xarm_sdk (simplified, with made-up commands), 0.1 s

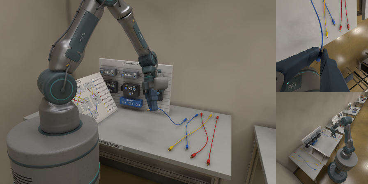R 384 -273 197, -22 -28 -93, -58 -73 36, 10. Base. Camera -507 -625 593, 85 43 -31, 46 -89 3
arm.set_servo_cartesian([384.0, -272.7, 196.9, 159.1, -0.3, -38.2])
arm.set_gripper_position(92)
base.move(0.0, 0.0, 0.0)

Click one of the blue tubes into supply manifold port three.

arm.set_servo_cartesian([367.9, -239.4, 218.6, 160.2, 0.4, -51.0])
arm.set_gripper_position(70)
